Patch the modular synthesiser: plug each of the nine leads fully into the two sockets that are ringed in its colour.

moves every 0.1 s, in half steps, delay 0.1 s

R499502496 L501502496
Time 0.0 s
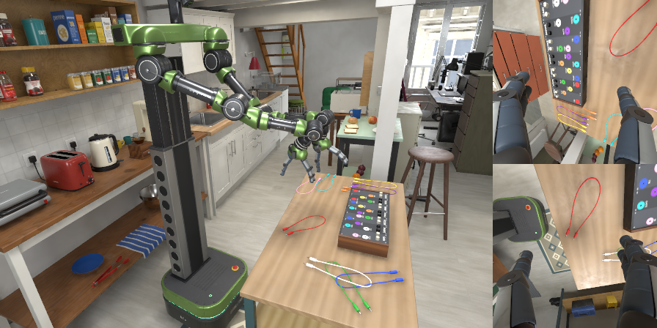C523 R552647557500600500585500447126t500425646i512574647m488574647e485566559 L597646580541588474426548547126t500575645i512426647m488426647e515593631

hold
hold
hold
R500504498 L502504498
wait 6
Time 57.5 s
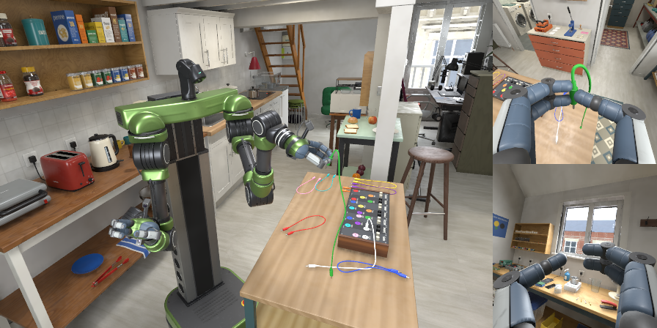C523 R421607402504450414403478508021t500481629i512518631m488518631e402694513 L561589458590543493488510401002t500508625i512489630m488489630e506643514

B464523505
B455529507
B450533508
B447535509
B447534508
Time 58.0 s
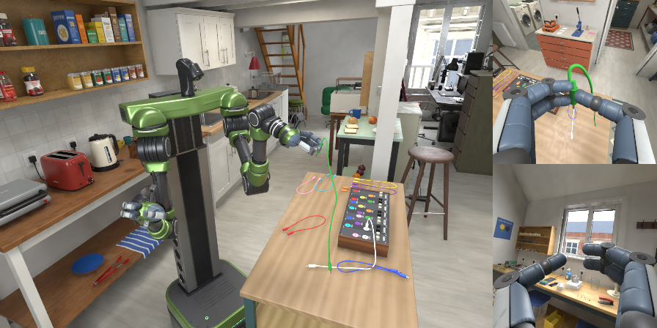C523 R419604432505448415402479507021t500481629i512518631m488518631e400694539 L558586492590542494490508401002t500508625i512489630m488489630e505643544

B451532508
B458528507
B465523505
B475516503
B487508501
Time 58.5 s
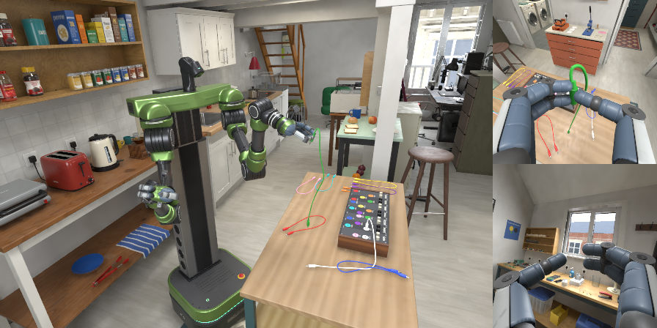C523 R424606457508449414403478504021t500481629i512518631m488518631e398694563 L561589519590544497492509401002t500508625i512489630m488489630e502642570

hold
hold
hold
hold
hold
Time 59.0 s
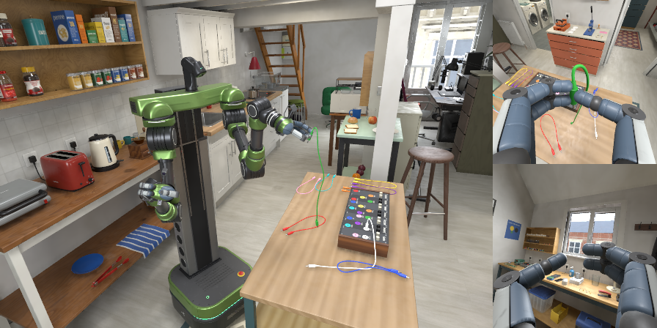C523 R422606456508450414402478504021t500481629i512518631m488518631e397694563 L558588519590543497492509401002t500508625i512489630m488489630e501642570

hold
hold
hold
hold
hold
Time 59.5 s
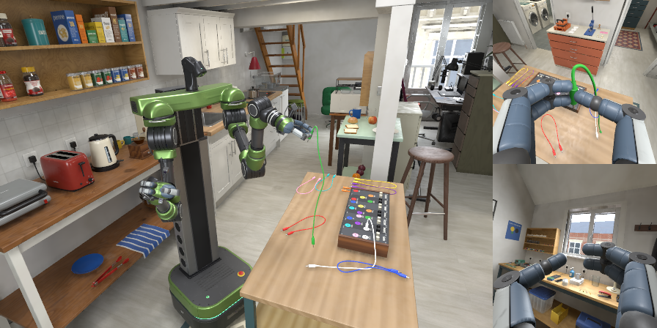C523 R422606458508449414403478504021t500481629i512518631m488518631e397694564 L559588521590543497493509401002t500508625i512489630m488489630e501642570

hold
hold
hold
hold
hold
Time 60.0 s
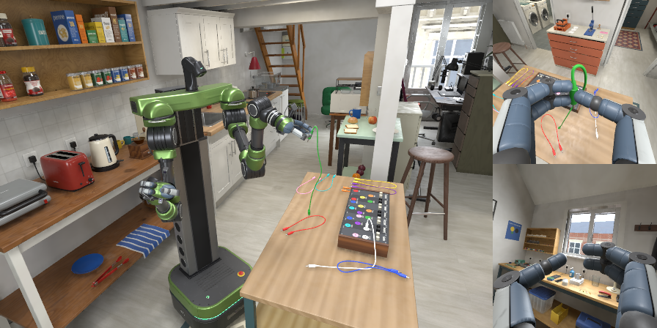C523 R422606458508449414403478504021t500481629i512518631m488518631e398694564 L559588521590543497493509401002t500508625i512489630m488489630e501642570

hold
hold
hold
L492512520
L483524546
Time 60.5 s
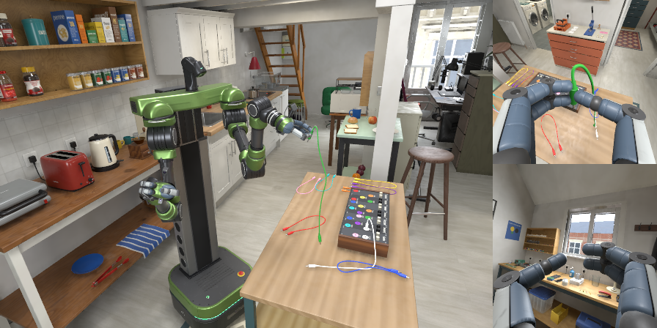C523 R422606458508449414403478504021t500481629i512518631m488518631e397694564 L559588521590543497493509401002t500508625i512489630m488489630e501642571

L472538579
L470546600
L475554615
L487558623
L512560622
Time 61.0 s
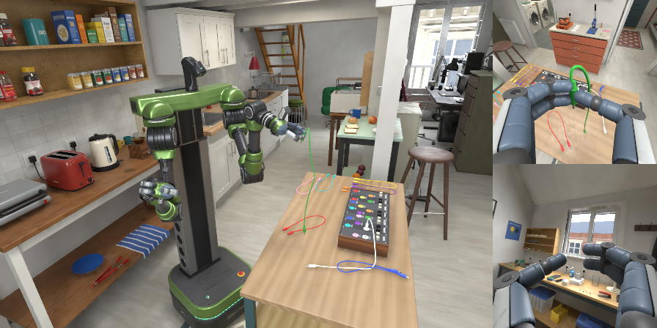C523 R422606458508449414403478504021t500481629i512518631m488518631e397694564 L554596539590543496492509401002t500508625i512489630m488489630e499656578

L537558618
L563554612501500502500
L580550603501504502500
L596546593502512504500
L604546587504518504500
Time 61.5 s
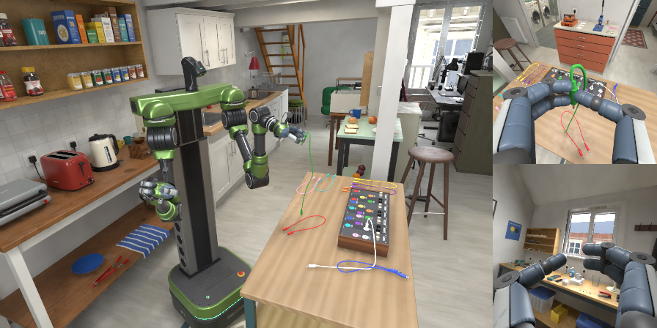C523 R422606458508449414403478504021t500481629i512518631m488518631e398694564 L564606563590543495491509401002t500508625i512489630m488489630e511667594

L608544582505522506500
L610546577504522507500
L612554567504524507500
L614562555502524508500
L614574535502526508500
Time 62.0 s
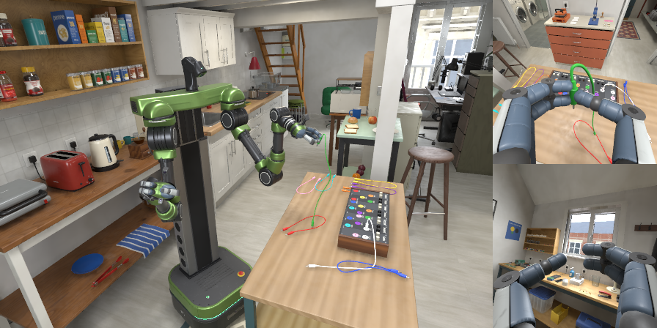C523 R422606458508449414403478504021t500481629i512518631m488518631e397694564 L586616579586547483475511404002t500508625i512489630m488489630e528672616

L611584516501526506500
L609592504503526505500
L608594497503524505500
L610596496503524505500
L610596496503524505500
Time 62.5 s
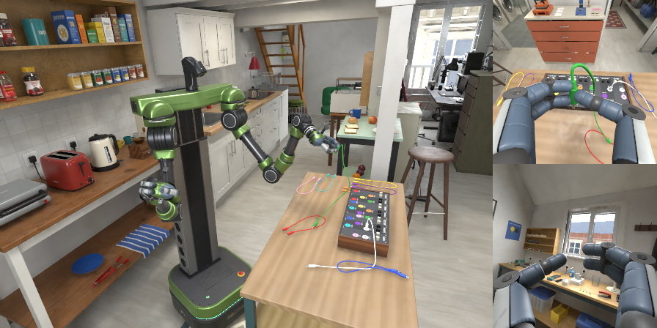C523 R422606458508449414403478504021t500481629i512518631m488518631e397694563 L609633582580552469458511410002t500508625i512489630m488489630e531676630

L611596498503524505500
L610596496503524505500
L610596496503524505500
L608596497501524506500
L606594498499524503500
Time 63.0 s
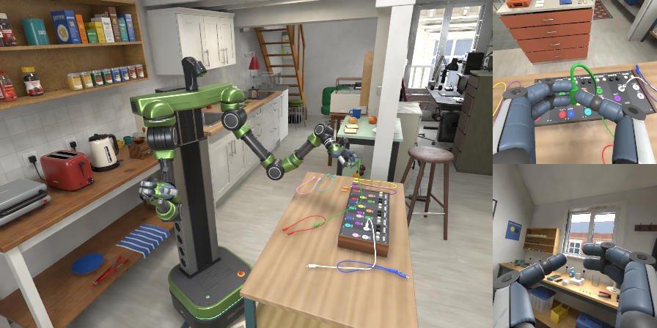C523 R422606458508449414403478504021t500481629i512518631m488518631e397694563 L631652581571556457443510418002t500508625i512489630m488489630e537672636

L604592497494524496500
L589582498487520487500
L571572498477518476500
L550568502471514470500
L535570503469512464500
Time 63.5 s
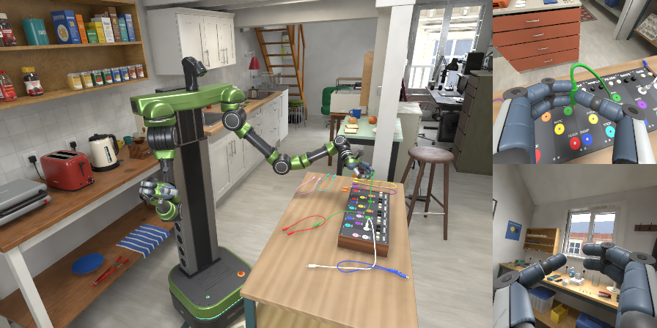C523 R423606458508449414403478504021t500481629i512518631m488518631e397694563 L650668581567547442432508427002t500508625i512489630m488489630e543668640

L518574504468512462500
L505578506469510464500
L496580506471506468500
L495578507475502472500
L496574504483500479500
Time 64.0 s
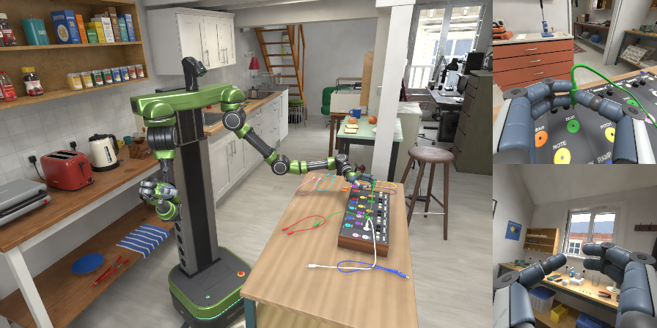C523 R422606458508449414403478504021t500481629i512518631m488518631e397694563 L653683582570516430429509430002t500508625i512489630m488489630e540671643

L497564499
L498544496
hold
L498510496
hold
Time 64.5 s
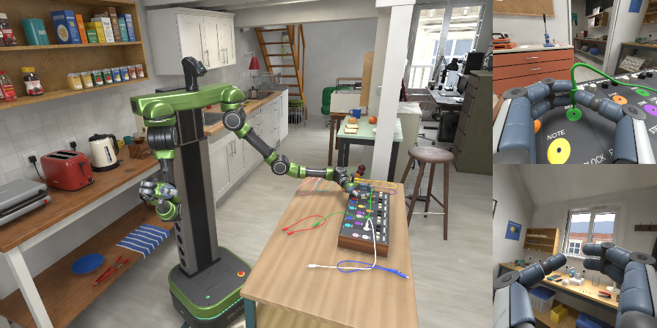C523 R422606458508449414403478504021t500481629i512518631m488518631e397694563 L653692583571507430430510430002t500508625i512489630m488489630e541671644

hold
hold
hold
hold
hold
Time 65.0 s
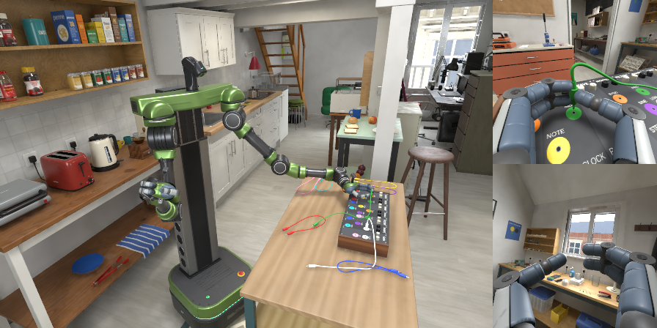C523 R422606458508449414403478504021t500481629i512518631m488518631e397694563 L653692583571507430430510430002t500508625i512489630m488489630e541671644

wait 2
L499502494
L500502491
hold
L499502494
hold
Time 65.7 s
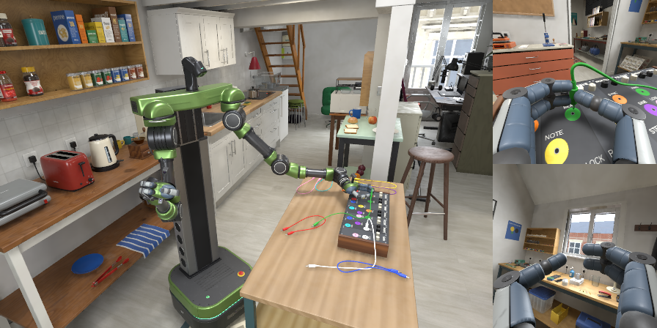C523 R422606458508449414403478504021t500481629i512518631m488518631e397694563 L653692582571507430430510430002t500508625i512489630m488489630e541670643

hold
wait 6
L498506501
L497508504497500499500
L495510507
L497512504
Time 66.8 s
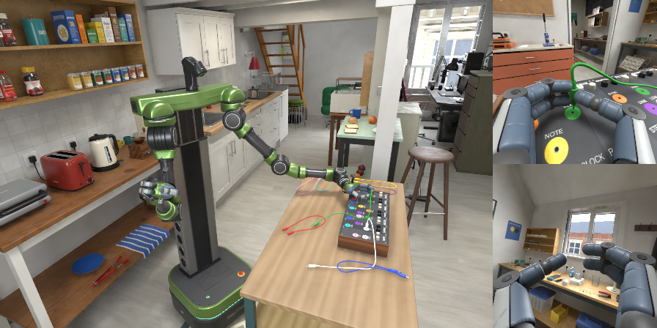C523 R422606458508449414403478504021t500481629i512518631m488518631e397694563 L652693583571506430430510430002t500508625i512489630m488489630e541671644

L500512500499500498500
L502512495
L504512494
L504512494
L502514495
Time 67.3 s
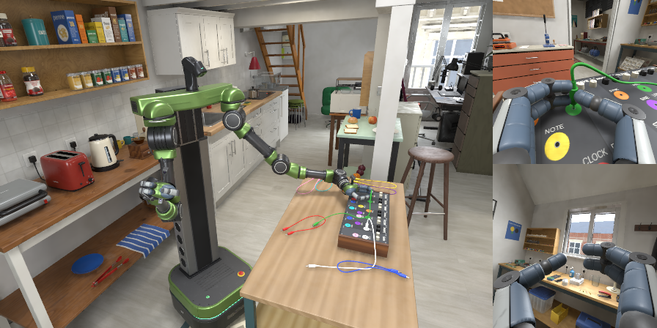C523 R422606458508449414403478504021t500481629i512518631m488518631e397694563 L653695583571505430430510430002t500508625i512489630m488489630e542669644

hold
hold
hold
hold
L499510498
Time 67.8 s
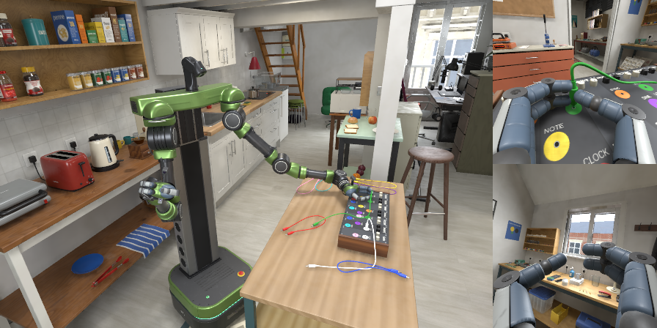C523 R422606458508449414403478504021t500481629i512518631m488518631e397694564 L653696583571505430430510430002t500508625i512488630m488489630e543669643

R500504496 L497514499
L497518499
L497522499
L497522499
L497526499
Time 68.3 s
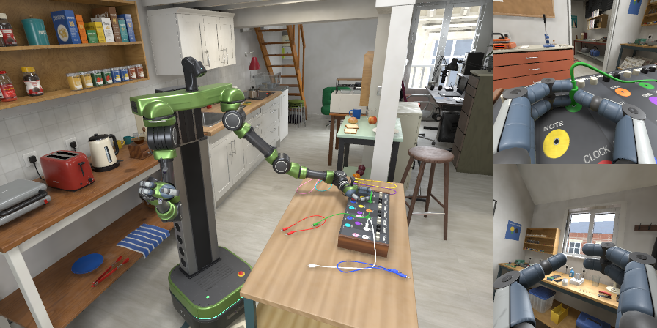C523 R422606458508449414402478504021t500481629i512518631m488518631e397694563 L653697583571505430430510430002t500508625i512488630m488489630e543668643

L497528499
L497532499
L497536499
L497540499
L496542500
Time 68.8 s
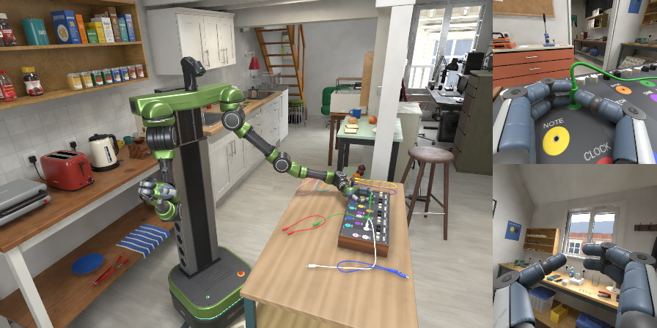C523 R422606458508449414402478504021t500481629i512518631m488518631e397694564 L653698583571506430430511430002t500508625i512488630m488489630e545667643

L496544500
L503506496500500500500
hold
hold
hold
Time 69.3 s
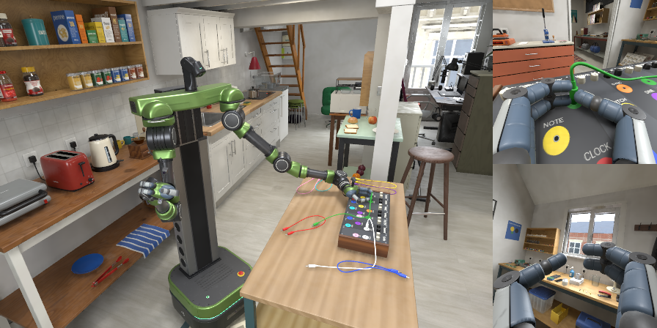C523 R423606458508449414403478504021t500481629i512518631m488518631e398694563 L653698583571509430429511430002t500508625i512488630m488489630e544668643

L500506500
hold
L499502498500500500500
hold
hold
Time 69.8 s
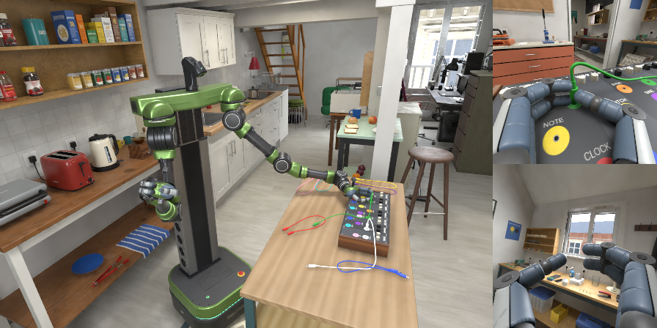C523 R422606458508449414403478504021t500481629i512518631m488518631e397694563 L654698583571509430429510430002t500508626i512488630m488489630e544668643

hold
L499502498500500500500
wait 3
Lt500483487
Lt500488492i500512493m500512492
Lt500501500i500502498m500501498
Lt500511503i500494500m500494500
L498502496t500512504i500493500m500492500
Lt500512504i500492501m500492501
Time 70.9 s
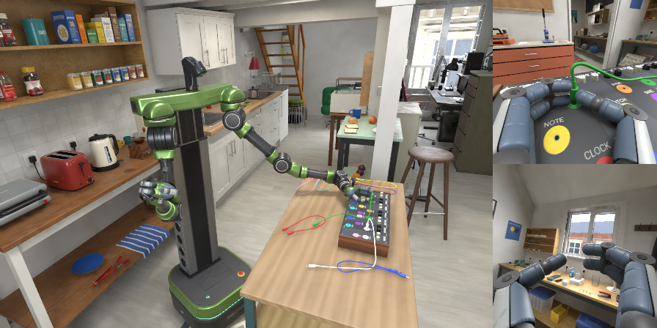C523 R422606458508449414403478504021t500481629i512518631m488518631e397694563 L654698583571509430429510430011t500514627i512486630m488486630e544668643

Lt500505502i500496501m500496501
Lt500501500i500499500m500499500
L496502500t500499500i500501500
L479500517498500496500m500501500
L460496536t500499500
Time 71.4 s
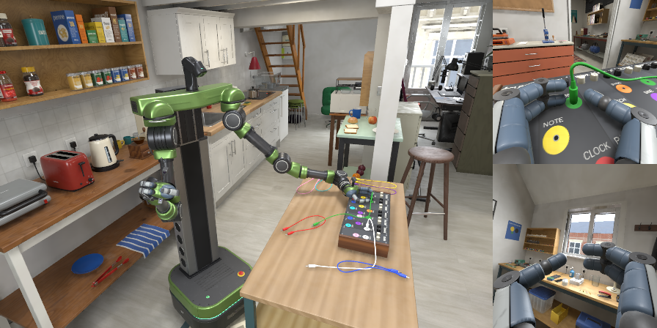C523 R422606458508449414403478504021t500481629i512518631m488518631e397694563 L653698583571509430429510430022t500520630i512481630m488481631e543669644

L445474550503496501500
L439452548506494508500
L431448523512492519500
L424464495515490530500
L422484474515488539500
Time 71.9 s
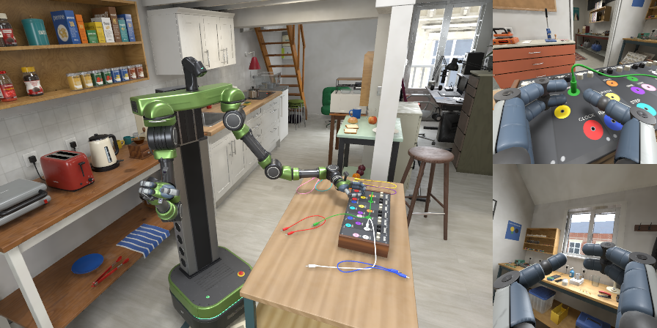C523 R422606458508449414402478504021t500481629i512518631m488518631e397694563 L642692591572515433431509428021t500520630i512482630m488482631e526682647

L422498465515486544500
L425506461514486547500
L427510461514486547500
L429510461512484546500
L429510461512482546500
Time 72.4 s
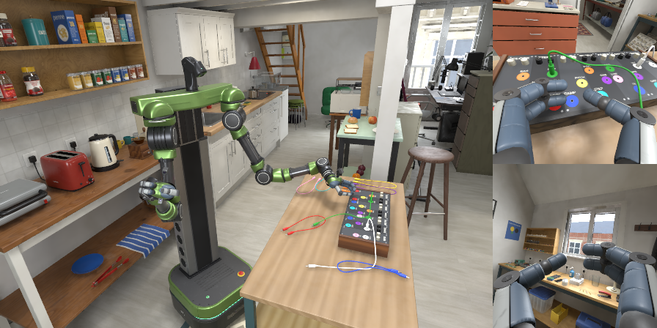C523 R422606458508449414403478504021t500481629i512518631m488518631e397694563 L627692585569544442437497422021t500520630i512482630m488482631e516687644

L429510461512480546500
L431508461511478544500
L432508462509476545500
L432506462508476543500
L434504461506474544500
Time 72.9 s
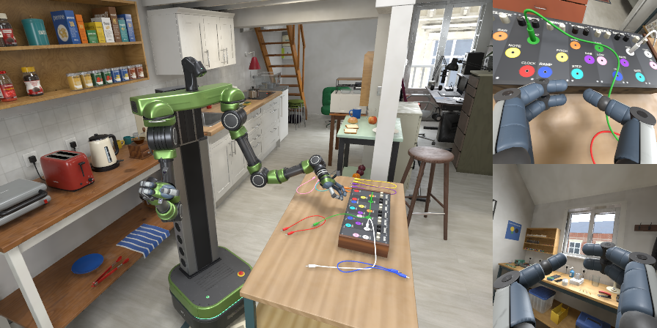C523 R422606458508449414403478504021t500481629i512518631m488518631e397694563 L612694578559568456453485413021t500520630i512482630m488482631e510689641

L435504463506472544500
L435504463505472542500
L435502463505470542500
L437502462503470541500
L439502463503468541500
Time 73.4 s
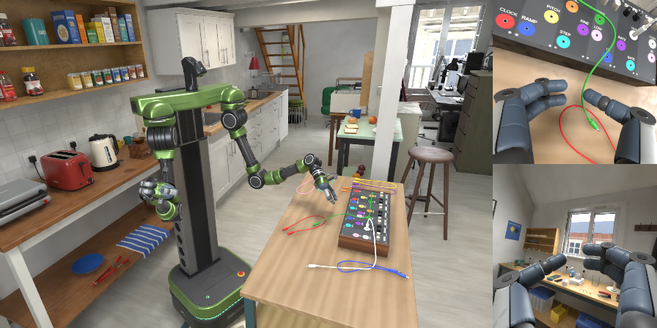C523 R422606458508449414403478504021t500481629i512518631m488518631e397694563 L599695571544585469476478405021t500520630i512482630m488482631e509689637

L441506467502468539500
L444510468504468538500
L446514469504468538500
L449518470504466538500
L455526473505466538500
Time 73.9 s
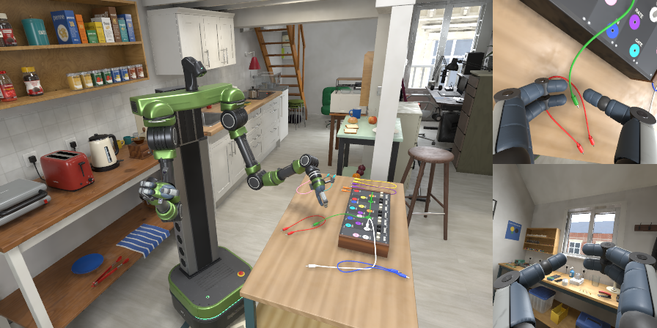C523 R422606458508449414403478504021t500481629i512518631m488518631e397694564 L587696565525595479504477403021t500520630i512482630m488482631e508688633

L459532476505466538500
L467538479507466537500
L473542482507464537500
L481542485508464534500
L485544487509466531500
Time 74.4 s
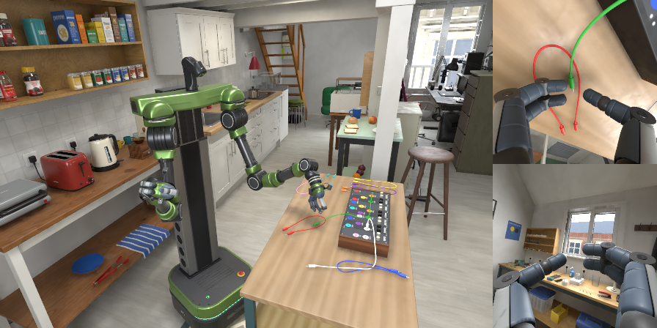C523 R422606458508449414403478504021t500481629i512518631m488518631e397694564 L579703561503599486533486407021t500520630i512482630m488482631e509687629

L491550491508476525500
L495554494506484517500
L498542496
hold
hold
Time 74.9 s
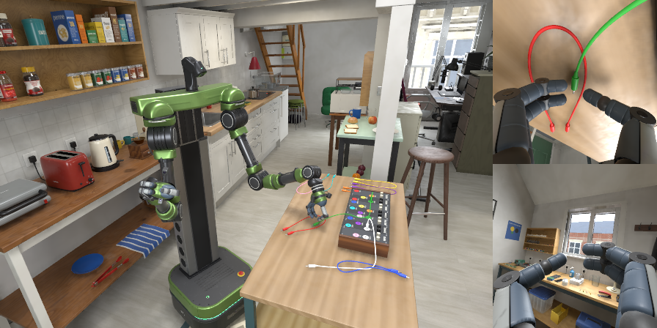C523 R422606458508449414403478504021t500481629i512518631m488518631e397694564 L577711560491599490547496412021t500520630i512482630m488482631e509687628

hold
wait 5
L499504498
L498508496
L496512497
L496516497
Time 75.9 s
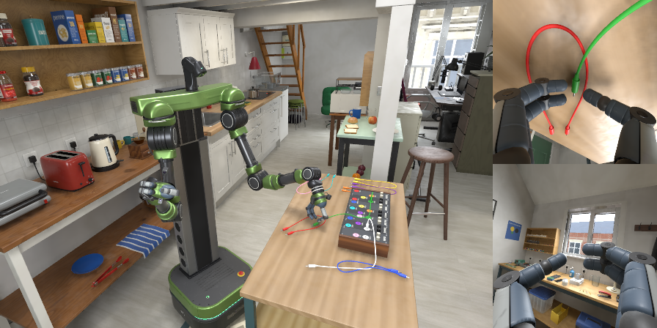C523 R422606458508449414403478504021t500481629i512518631m488518631e397694564 L577712560491599490547496412021t500520630i512482630m488482631e509687629

L497518499501500502500
L499518498
L501516497499502503500
L501516497
L501516497
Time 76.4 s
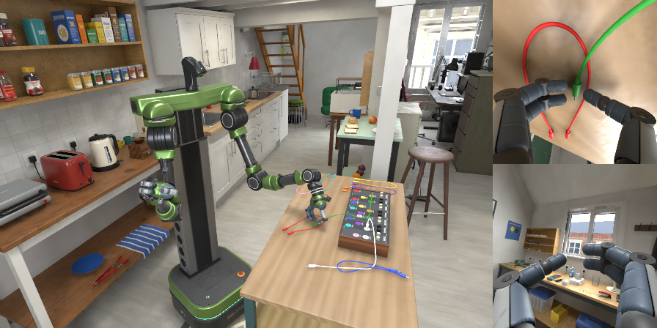C523 R422606458508449414403478504021t500481629i512518631m488518631e397694564 L576715560490599490547496412021t500520630i512482630m488482631e508687629

L501516497
L501516497
L499516498
L499516498
L499516498
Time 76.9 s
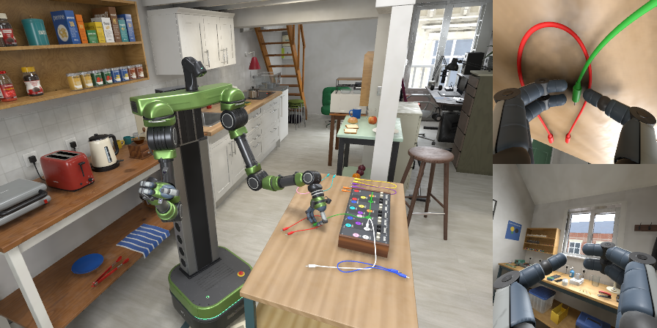C523 R422606458508449414403478504021t500481629i512518631m488518631e397694564 L577718560490599490546496412021t500520630i512482630m488482631e508687630

L499520498
L499502498
hold
hold
hold
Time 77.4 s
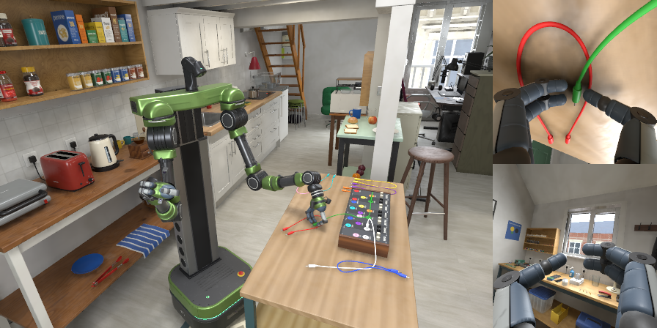C523 R422606458508449414403478504021t500481629i512518631m488518631e397694564 L577718560490599490546495412021t500520629i512482630m488482631e508687630

hold
hold
L501506497
L501508497
hold
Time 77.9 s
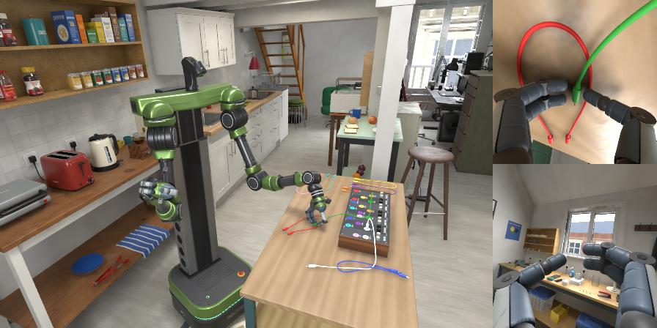C523 R422606458508449414403478504021t500481629i512518631m488518631e397694564 L577718560490599490546496412021t500520629i512482630m488482631e508687630

hold
L502508499
L503510501
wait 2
L502510499t500496501i500504500m500504500
Lm500505500
Lt500501500i500505500m500505500
Lt500502500i500504501m500505500
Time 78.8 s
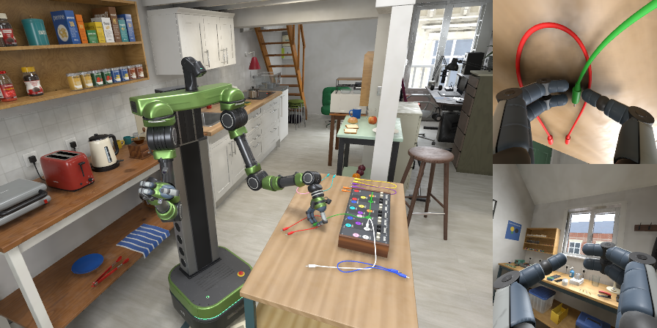C523 R422606458508449414403478504021t500481629i512518631m488518631e397694564 L577718560490599489546495411015t500517630i512485630m488485631e508687630

Li500504500m500505500
Li500504501m500505500
Li500504501m500505500
Li500504501m500505500
Li500504501m500505500
